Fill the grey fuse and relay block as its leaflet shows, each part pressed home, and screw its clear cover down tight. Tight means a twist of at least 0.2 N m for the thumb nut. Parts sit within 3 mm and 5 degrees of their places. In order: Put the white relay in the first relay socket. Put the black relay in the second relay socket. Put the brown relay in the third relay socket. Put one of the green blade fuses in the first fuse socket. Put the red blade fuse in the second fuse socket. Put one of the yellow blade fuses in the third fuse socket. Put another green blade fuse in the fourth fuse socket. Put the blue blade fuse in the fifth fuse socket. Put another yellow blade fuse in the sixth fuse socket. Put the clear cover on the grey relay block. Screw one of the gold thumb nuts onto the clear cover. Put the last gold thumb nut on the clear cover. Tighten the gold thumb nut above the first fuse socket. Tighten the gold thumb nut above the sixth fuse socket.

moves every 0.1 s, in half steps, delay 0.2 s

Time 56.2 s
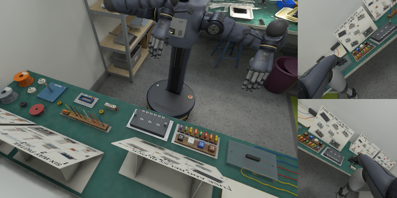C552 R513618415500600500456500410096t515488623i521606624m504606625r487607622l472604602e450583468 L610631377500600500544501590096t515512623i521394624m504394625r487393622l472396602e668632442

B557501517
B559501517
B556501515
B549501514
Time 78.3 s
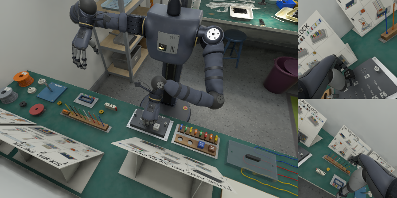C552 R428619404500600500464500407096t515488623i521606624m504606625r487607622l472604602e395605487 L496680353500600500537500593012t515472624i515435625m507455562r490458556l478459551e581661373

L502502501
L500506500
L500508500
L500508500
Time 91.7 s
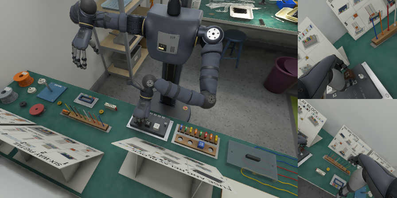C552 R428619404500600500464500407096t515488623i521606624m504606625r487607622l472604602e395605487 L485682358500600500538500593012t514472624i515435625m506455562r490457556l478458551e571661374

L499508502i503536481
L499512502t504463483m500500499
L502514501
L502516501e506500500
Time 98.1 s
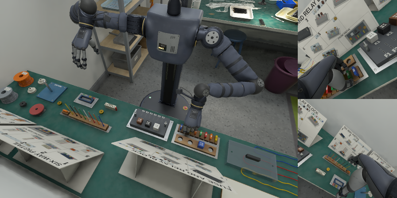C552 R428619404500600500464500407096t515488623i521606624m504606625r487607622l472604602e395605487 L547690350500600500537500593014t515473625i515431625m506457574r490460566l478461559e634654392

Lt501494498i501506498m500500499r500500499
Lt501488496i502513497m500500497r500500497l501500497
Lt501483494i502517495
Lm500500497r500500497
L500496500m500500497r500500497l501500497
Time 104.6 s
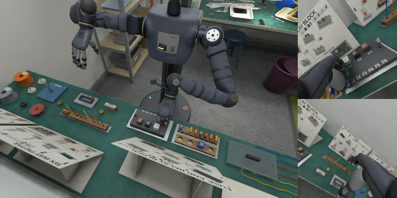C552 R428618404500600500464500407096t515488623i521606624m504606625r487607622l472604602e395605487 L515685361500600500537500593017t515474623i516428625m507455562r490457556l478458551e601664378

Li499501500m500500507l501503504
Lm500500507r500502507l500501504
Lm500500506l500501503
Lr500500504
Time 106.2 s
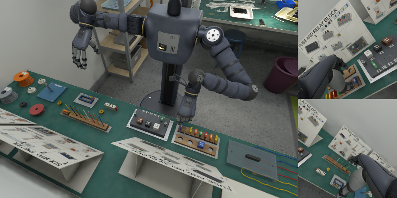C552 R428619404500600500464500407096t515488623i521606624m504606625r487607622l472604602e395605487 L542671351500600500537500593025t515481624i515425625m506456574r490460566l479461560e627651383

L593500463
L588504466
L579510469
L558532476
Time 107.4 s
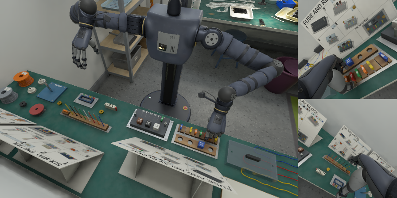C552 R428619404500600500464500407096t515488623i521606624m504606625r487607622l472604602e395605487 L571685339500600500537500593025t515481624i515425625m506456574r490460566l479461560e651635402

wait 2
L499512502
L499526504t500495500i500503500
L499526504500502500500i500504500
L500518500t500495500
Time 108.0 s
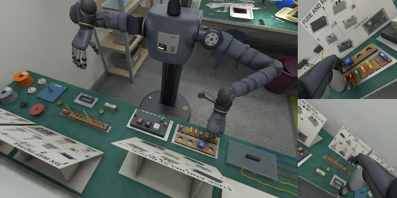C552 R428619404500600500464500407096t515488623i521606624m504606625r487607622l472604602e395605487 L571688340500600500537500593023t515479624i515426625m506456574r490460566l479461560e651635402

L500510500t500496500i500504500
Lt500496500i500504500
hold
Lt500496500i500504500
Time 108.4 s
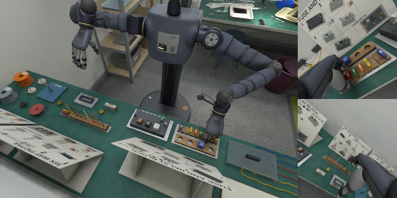C552 R428619404500600500464500407096t515488623i521606624m504606625r487607622l472604602e395605487 L571690340500600500538500593016t515474624i515430625m506456574r490460566l479461560e651636402

Lt500496500i500504500
Lt500498500i500502500
Lt501492498i501508498m500500498r500499498l500500498
Lt502486496i502514496m500500497r500500497
L500496500t501484495i502516495l501500497
L500474500t501483495i502517495m500500497r500500497
L500450500m500500497r500500497l501499497
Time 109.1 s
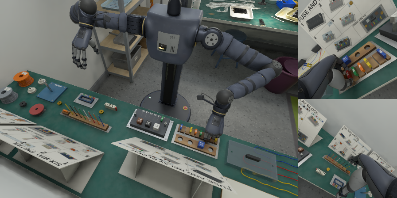C552 R428619404500600500464500407096t515488623i521606624m504606625r487607622l472604602e395605487 L571690340500600500538500593012t515471624i516432625m506456572r491460564l479461558e651636402

L500434500m500500497
L499428502m500500497r500500497l500500498
L493428504m500500497l500500498e497484489
L479432507m501500497r499500497l500500498
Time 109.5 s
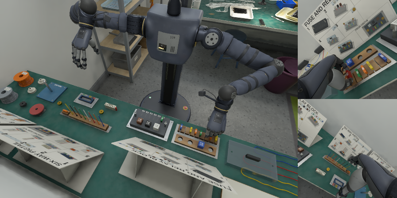C552 R428619404500600500464500407096t515488623i521606624m504606625r487607622l472604602e395605487 L571679340500600500538500593012t515471624i516433625m506456568r491460561l479460555e651632402

L454452517
L431476525m500499497r500499498l500499498
L415492531
L410496534
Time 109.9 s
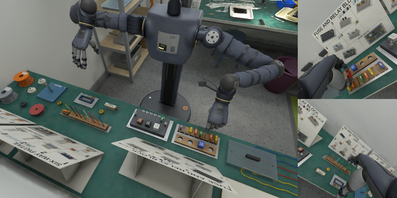C552 R428618404500600500464500407096t515488623i521606624m504606625r487607622l472604602e395605487 L564666343500600500538500593012t515471624i516433625m507456565r490460558l479460553e645638394

L408498535r499499499l500499499
L408500535
L408500535
L408500535t502483495r500498499
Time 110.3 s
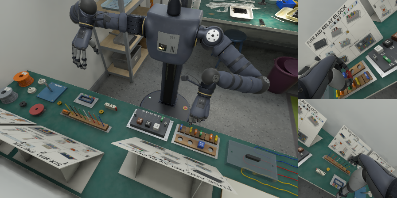C552 R428619404500600500464500407096t515488623i521606624m504606625r487607622l472604602e395605487 L544666350500600500538500593012t515471624i516433625m506455563r490459557l478459551e625649381

L408500535e399514458
L410502536e407490460
L417506531e420482468
L428516528e436482476
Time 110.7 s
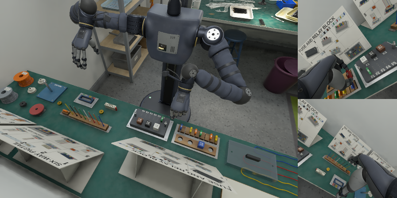C552 R428619404500600500464500407096t515488623i521606624m504606625r487607622l472604602e395605487 L524666358500600500538500593012t515471624i516433625m506455563r490457556l478458551e603652372

L451538520e463500492
L472554511e486520507
L488556505e503526513
L498548501e509522513
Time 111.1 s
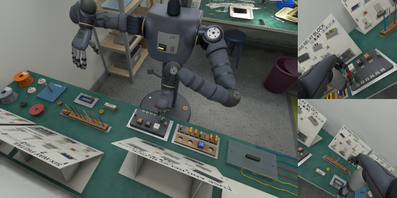C552 R428619404500600500464500407096t515488623i521606624m504606625r487607622l472604602e395605487 L510672363501600500538500593012t515471624i516433625m506455563r490457556l478458551e594652369

L502532501e510514509
L502514501
L500504500
hold
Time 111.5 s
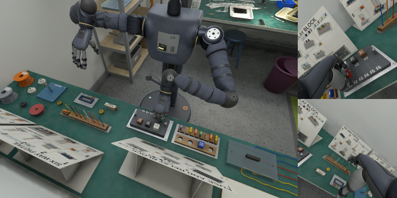C552 R428619404500600500464500407096t515488623i521606624m504606625r487607622l472604602e395605487 L509681363500600500538500593012t515471624i516433625m506455563r490457556l478458551e595655371

hold
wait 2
L501502502500498500500
L501504502
L499506502500498500500
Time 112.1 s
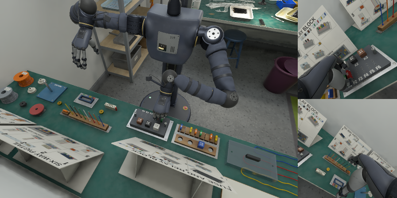C552 R428619404500600500464500407096t515488623i521606624m504606625r487607622l472604602e395605487 L509681363500600500537500593012t515471624i516433625m506455563r490457556l478458551e595655371

L499508502
L500510500
L500508500
L502506501
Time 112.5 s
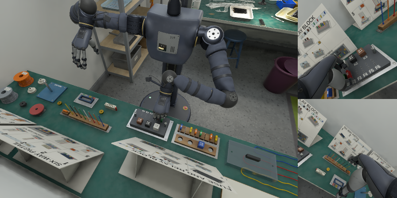C552 R428619404500600500464500407096t515488623i521606624m504606625r487607622l472604602e395605487 L509682364500600500537500593012t515471624i516433625m506455563r490457556l478458551e595656372

hold
hold
L500506500t503480493i502520494
Lt505468486i505531487m500500501r500500501l500500501
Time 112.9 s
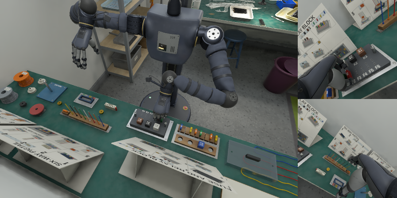C552 R428619404500600500464500407096t515488623i521606624m504606625r487607622l472604602e395605487 L509683364500600500537500593012t515471624i516433625m506455563r490457556l478458551e595656372

L502508501t506463482i507536483
L502510499t505463483i507537483
L502512499m500500499r500500499
L502512499i507537482l501500499
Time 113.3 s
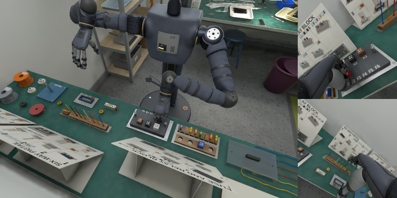C552 R428619404500600500464500407096t515488623i521606624m504606625r487607622l472604602e395605487 L509683364500600500537500593011t515470624i515433625m506455564r490457557l478458552e596657372

L500516500
L500518500
L502520499
L502524499
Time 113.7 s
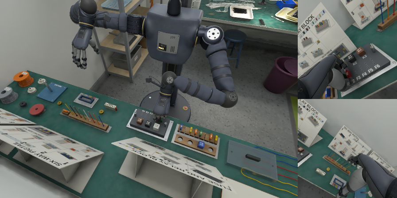C552 R428618405500600500464500407096t515488623i521606624m504606625r487607622l472604602e395605487 L509684364500600499537501593011t515470624i516433625m506455563r490457556l478458551e596657373

L502526499
L501522498
hold
L500520500
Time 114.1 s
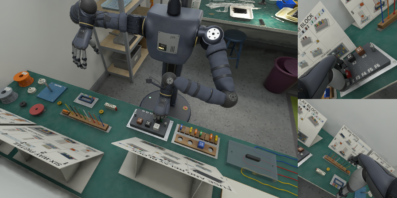C552 R428618405500600500464500407096t515488623i521606624m504606625r487607622l472604602e395605487 L509685364499600499537501593011t515470624i516433625m506455563r490457556l478458551e596658373

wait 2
L502508501
L502498501
L500496500
Lt503471488i504529489
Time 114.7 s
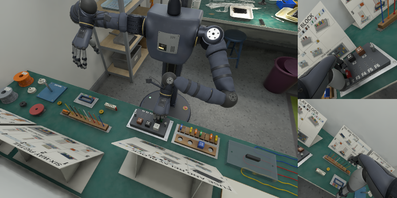C552 R428619405500600500464500407096t515488623i521606624m504606625r487607622l472604602e395605487 L509685364500600499536501593011t515470624i516433625m506455563r490457556l478458551e596658373

L500498500t501489497i501510497
Lt499501500i499499500
Lt501506501i496483504
Lt501507501i498484504
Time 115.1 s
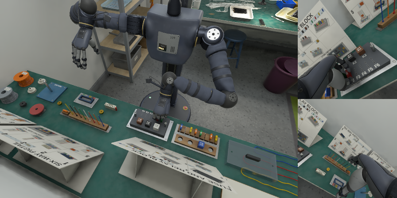C552 R428618405500600500464500407096t515488623i521606624m504606625r487607622l472604602e395605487 L509685365500600500537500593001t513467623i520446621m506455563r490457556l478458551e596658373

Lt501505500
Li498492501
Li498496500
Lt500504500i498499499m500501503r500501502l500501501
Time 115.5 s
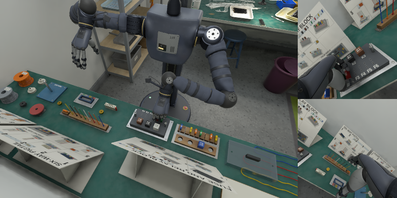C552 R428619404500600500464500407096t515488623i521606624m504606625r487607622l472604602e395605487 L509685364500600500537500593017t515474624i518429626m506455563r490457556l478458551e596658373

Li499502500m500501506r500502506l500502505
Li499502500r500502506l500501504
Lm500500506r500503504l501502504
Lm500500506r500500504l501501504
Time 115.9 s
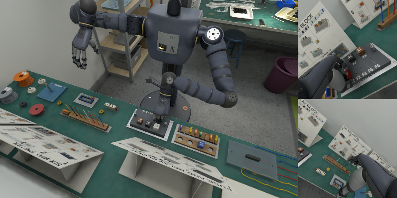C552 R428619404500600500464500407096t515488623i521606624m504606625r487607622l472604602e395605487 L509685364500600500537500593020t515477624i515428625m506457567r490459559l478460554e596657373

Lm500500502l501501504
Lm500500502r500499503l500500503
Lm500500502r500500502
L500498500
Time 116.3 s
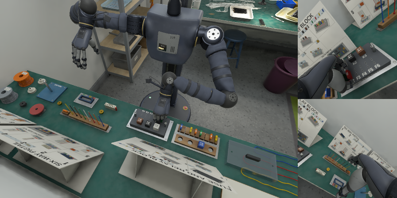C552 R428619404500600500464500407096t515488623i521606624m504606625r487607622l472604602e395605487 L509685364500600500537500593020t515478624i515429625m506457572r490460564l479461558e596657373

L500496500t500497500i500503500
Li500504500
Lt500496501i500504500
Li500499500
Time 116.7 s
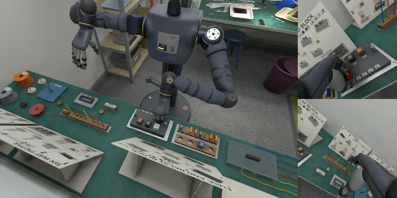C552 R428619404500600500464500407096t515488623i521606624m504606625r487607622l472604602e395605487 L509684364500600500537500593017t515476624i515430625m506457574r490460566l479461559e596657373

Lt500497501i500499500
Lt500495500
Lt500494500
Lt500499500i500501500
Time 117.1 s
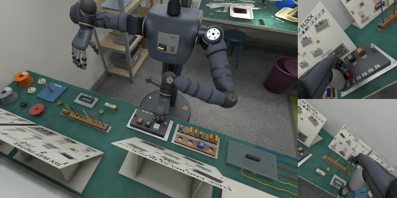C552 R428619404500600500464500407096t515488623i521606624m504606625r487607622l472604602e395605487 L509684364500600500537500593013t515471625i515429626m506457574r490460566l479461559e596657373

Lt502485495i502515496m500500499r500500499l500500499
Lt503471488i504529490m500500497r500500497l501500498
Lt505461480i506538482l501500497
Li506537483m500500497r500500497
Lm500500497r500500497l501500497
Lt505463482m500500497
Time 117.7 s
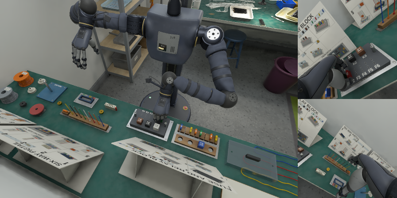C552 R428619404500600500464500407096t515488623i521606624m504606625r487607622l472604602e395605487 L509684364500600500537500593010t515469624i516432625m506457571r490460563l479461557e596657373

Lm500500497r500500497l500500498
Lm500500497r500500497l500500498
hold
Lm500500497r499499498l500499498
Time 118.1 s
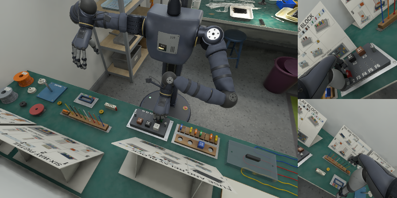C552 R428619404500600500464500407096t515488623i521606624m504606625r487607622l472604602e395605487 L510684364500600500536500593010t515469624i516432625m506457567r491460559l479461554e596657373

hold
L500498500
L500496500m500499498r500499499l500499499
L500494500
L500496500
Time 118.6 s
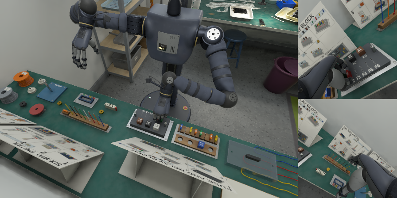C552 R428619404500600500464500407096t515488623i521606624m504606625r487607622l472604602e395605487 L510684364500600500536500593010t516469624i516432625m506456564r490459557l479460552e596657373

L500498500m500499500r500499499l500499499
L500502500
L500506500
L500510500
